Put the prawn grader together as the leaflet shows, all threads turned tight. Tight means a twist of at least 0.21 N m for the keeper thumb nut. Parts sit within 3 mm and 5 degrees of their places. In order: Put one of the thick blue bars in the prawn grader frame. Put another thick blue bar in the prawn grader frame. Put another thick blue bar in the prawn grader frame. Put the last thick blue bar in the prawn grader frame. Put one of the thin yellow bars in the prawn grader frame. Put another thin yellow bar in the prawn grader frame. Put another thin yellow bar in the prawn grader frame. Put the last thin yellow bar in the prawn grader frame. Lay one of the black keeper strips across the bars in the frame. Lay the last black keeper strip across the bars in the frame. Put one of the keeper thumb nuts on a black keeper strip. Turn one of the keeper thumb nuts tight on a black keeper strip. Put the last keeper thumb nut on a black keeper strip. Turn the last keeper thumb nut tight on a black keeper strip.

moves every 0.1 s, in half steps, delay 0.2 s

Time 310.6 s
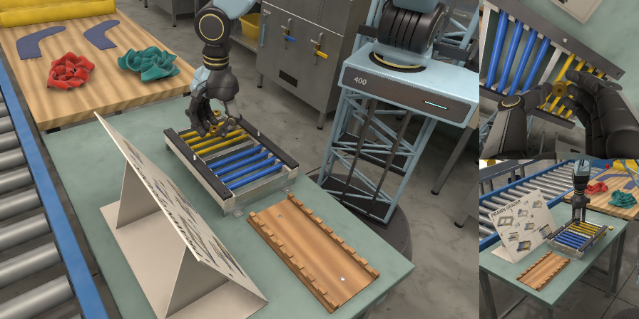C539 R493631447500600500410500544025t500475676i530520677m500524679r470519677e568474437

hold
Rt500507498i500499500m500492498
R502500500500494500500m500490497
R506500503500466500500t500507498i500499500
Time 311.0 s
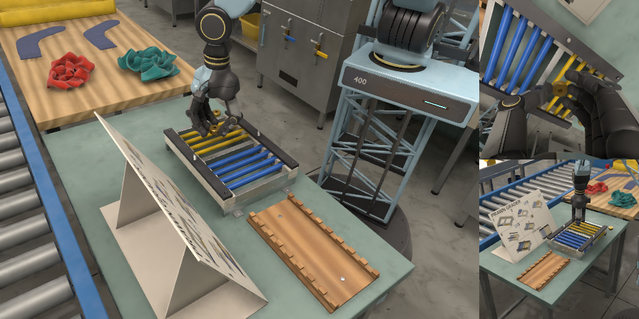C539 R493631447500600500409500541024t500477676i530518677m500524679r470517677e568473438

R513500506500436500500
R517498506500422500500t500506498m500491497
R517498506500420500500i500501500
R517498506500420500500t500505498
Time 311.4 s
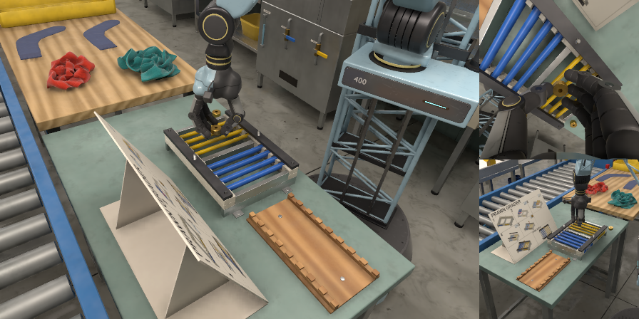C539 R495631448500600500402500518024t500477676i530517677m500525679r470517676e567472442

R517500508500420500500
R517500506500418500500t500505499m500490497
R517500506502418498500t500506498i500499500
R517498506502420498500t500507498m500489497
